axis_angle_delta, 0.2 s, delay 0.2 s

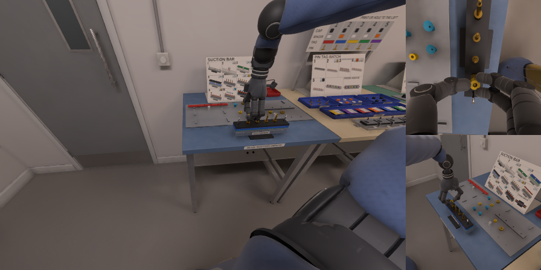R 515 -497 93, 0 0 -100, -93 38 0, 7, tips 0 -16 157, 15 14 159, -15 14 159. Base. Camera 129 -47 428, 69 -36 -63, -47 -88 0

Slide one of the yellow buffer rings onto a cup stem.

position: 0.0 0.0 -1.1; gripper: 0.0; thumb: 0.0 0.2 -0.1; index: 0.0 -0.2 -0.1; middle: 0.0 -0.2 -0.1
